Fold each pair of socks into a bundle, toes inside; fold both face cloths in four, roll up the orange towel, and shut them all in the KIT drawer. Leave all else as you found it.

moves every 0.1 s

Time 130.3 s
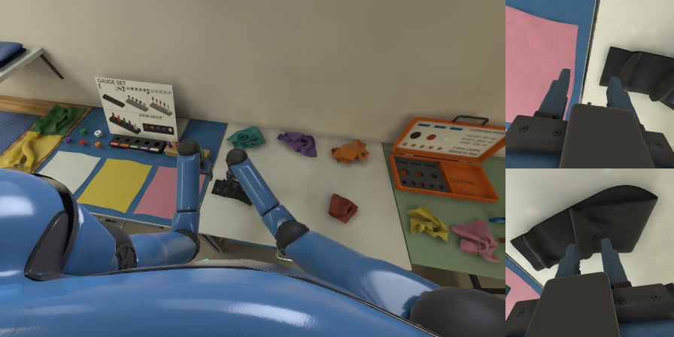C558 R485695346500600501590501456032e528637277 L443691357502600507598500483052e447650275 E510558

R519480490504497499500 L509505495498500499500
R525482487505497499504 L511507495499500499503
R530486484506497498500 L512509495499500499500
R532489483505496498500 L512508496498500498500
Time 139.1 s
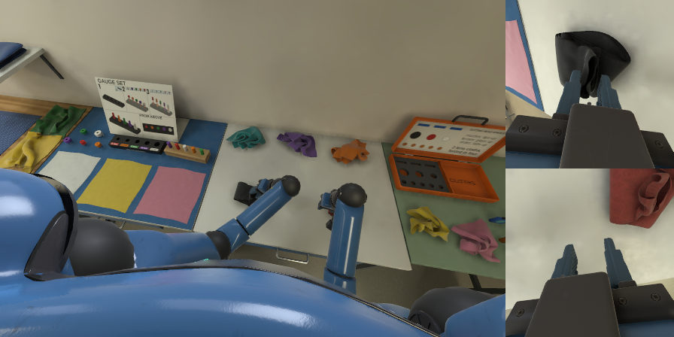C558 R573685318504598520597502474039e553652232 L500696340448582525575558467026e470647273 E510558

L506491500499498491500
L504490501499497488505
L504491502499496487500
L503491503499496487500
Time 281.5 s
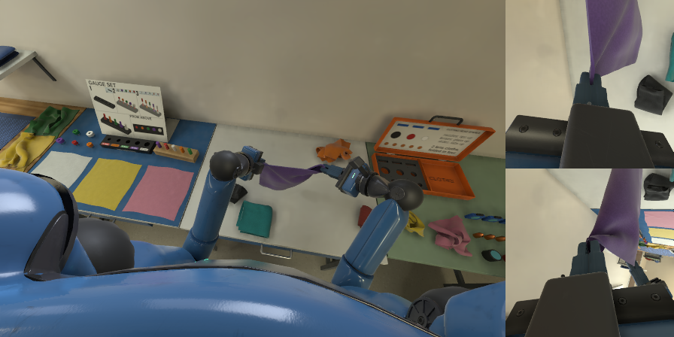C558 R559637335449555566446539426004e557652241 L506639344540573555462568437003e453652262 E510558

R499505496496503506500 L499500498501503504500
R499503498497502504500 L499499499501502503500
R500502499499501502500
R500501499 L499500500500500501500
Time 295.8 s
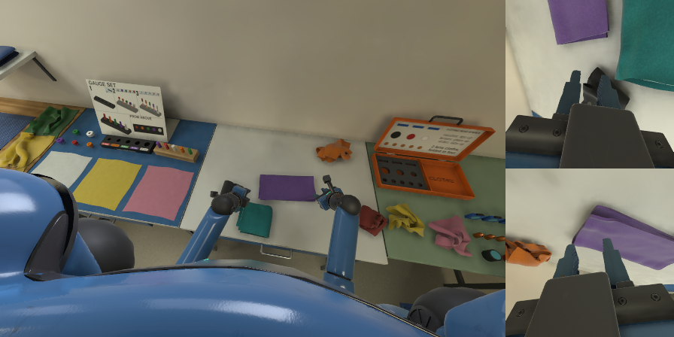C558 R574698340493583556417526451036e553652232 L491694338530578555464562431026e439650234 E510558

R504497501496487492503 L486491495498500502503
R503498501496487491500 L486492495498500501500
R503498501496487491500 L486492496498499501500
R503498502496487492500 L486492496498499501500
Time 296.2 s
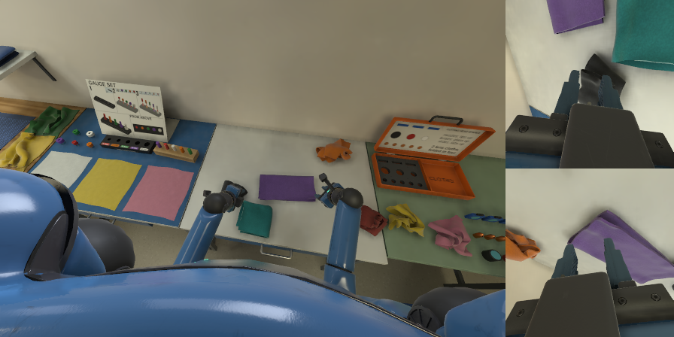C558 R576697341494587549433533433039e555652236 L485691336528581552463559428029e439649231 E510558

R503499502496487492500 L486493496498500501500
R503499502496487492500 L486494497498500501500
R502500502495487492500 L487494498498500501500
R501500502496486493500 L487494499
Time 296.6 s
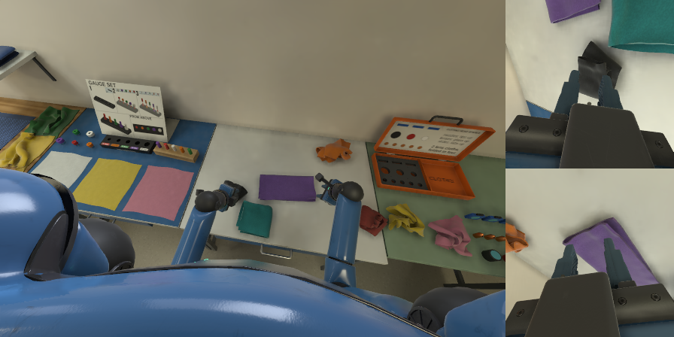C558 R577697342496591542452535419039e556652241 L478688335527583550462556427029e441648229 E510558

R501500502497486493503 L486495499499500501500
R500500502496486494500 L486496499499500501500
R500500503496485495500 L486496499498500501500
R500500502497485495500 L486496500
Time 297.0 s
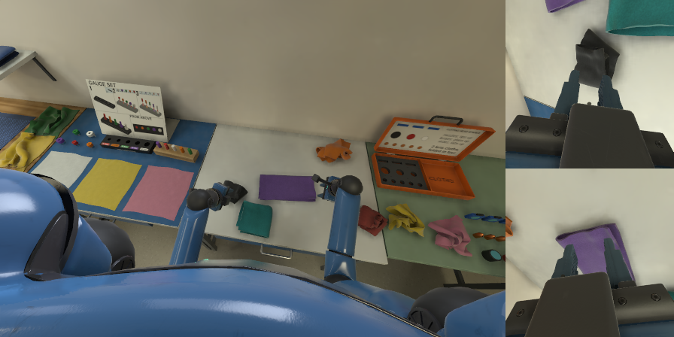C558 R577697343495593536475533409039e557652246 L472686334526584548461554426029e444648228 E510558

R500500502497485495500 L486496501499500501500
R499501503496485495500 L486496500499500501500
R499501502496486495500 L486496500499500501500
R499500503497486495500 L486496500
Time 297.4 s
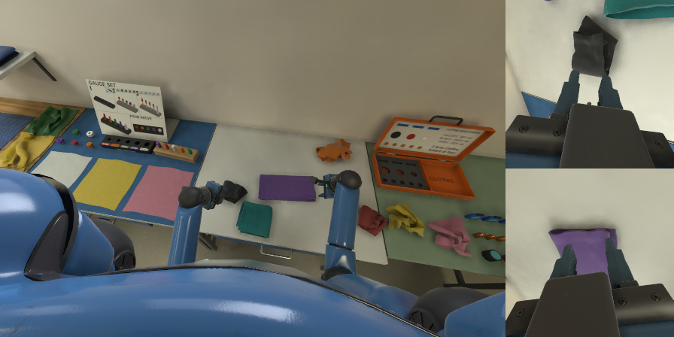C558 R577697344495595530499530404042e558651250 L466684334525585546460553425029e446649228 E510558

R498501502496485495500 L486497501499500501500
R498501503496485495500 L486498501498500501500
R499502503497486495500 L487498501
R499502503498488496500 L488498501
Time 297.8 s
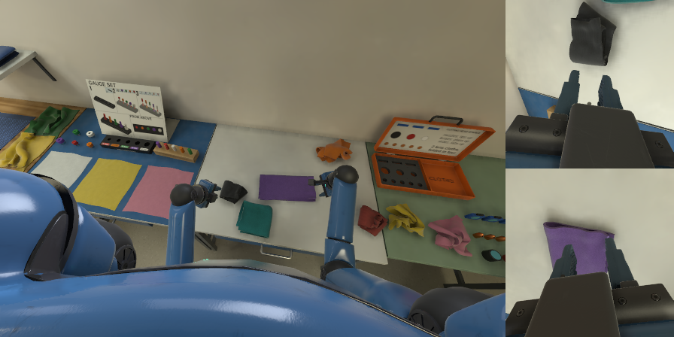C558 R576698345497597524523524406042e559650254 L460683335524586545460551424029e449649230 E510558

R498501502498490496500 L490498501499500501500
R499500501498494497500 L494499501
R499500500499497499500 L496500501
R500500500500498500500
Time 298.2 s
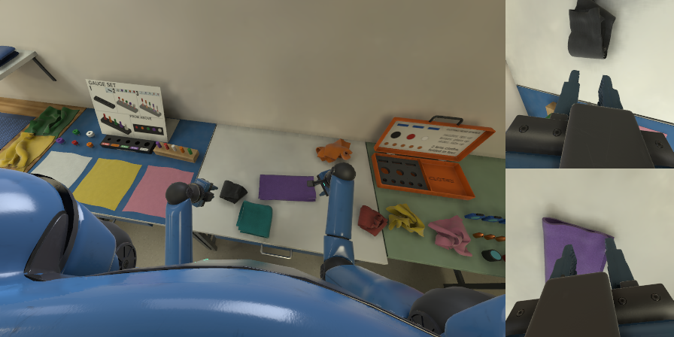C558 R576698346499598521533520408042e559650256 L457683335524587544460550423029e450649231 E510558

R500500500
hold
hold
R500500500499499500500
R500500501499497500500
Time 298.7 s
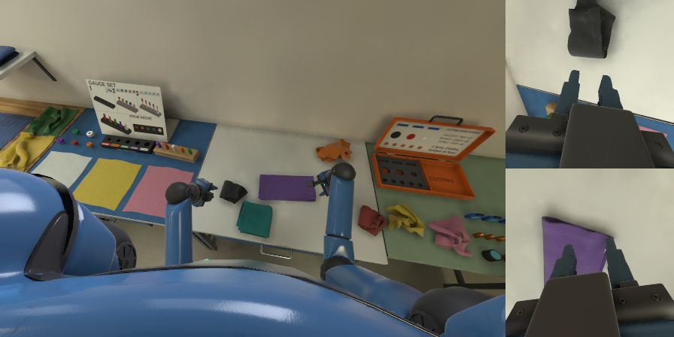C558 R576698346498598520535520409042e559650256 L457683335524587544460550423029e450649232 E510558

R499500502500495500500
R499500502499493499503
R500500503498490499500
R499500504498487500500
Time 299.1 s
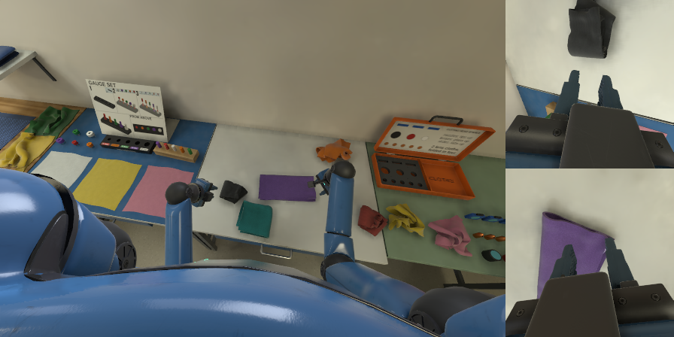C558 R576698347497598519545518413042e560649258 L457683335524587544460550423029e450649232 E510558

R499501504498485500500
R499502505498485499500
R498502505498485499500
R498502504498485499500
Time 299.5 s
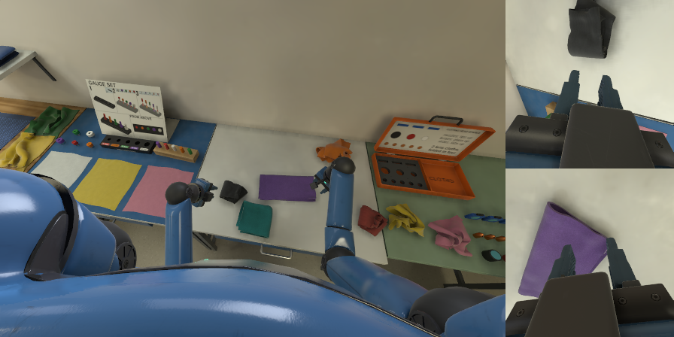C558 R575699349494599514564515425045e561648263 L457683335524587544460550423029e450649231 E510558

R498502504498485499500
R498503504498485500500
R499503505498485500500
R499503504498485499500
